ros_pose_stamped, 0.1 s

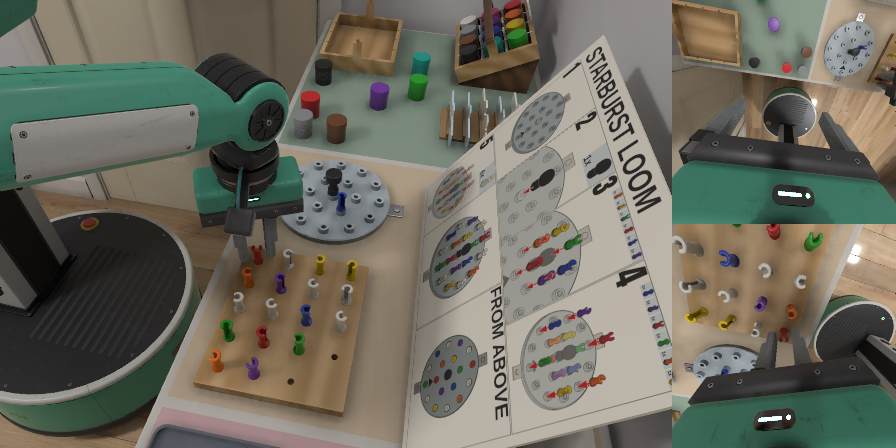R 594 -197 840, 0 0 -100, -89 -46 0, 22. L 551 155 1119, 0 0 -100, 0 -100 0, 110. Camera 756 -556 1302, -12 67 -73, 98 22 4
right_pose: {position: {x: 0.5944, y: -0.1974, z: 0.8400}, orientation: {x: -0.854, y: 0.521, z: 0.000, w: 0.001}}
right_gripper: {position: 0.0220}
left_pose: {position: {x: 0.5512, y: 0.1549, z: 1.1192}, orientation: {x: -1.000, y: 0.000, z: 0.001, w: 0.000}}
left_gripper: {position: 0.1100}

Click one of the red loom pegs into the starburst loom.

right_pose: {position: {x: 0.5946, y: -0.1981, z: 0.8310}, orientation: {x: -0.854, y: 0.521, z: 0.000, w: 0.001}}
left_pose: {position: {x: 0.5513, y: 0.1550, z: 1.1191}, orientation: {x: -1.000, y: 0.000, z: 0.001, w: 0.000}}
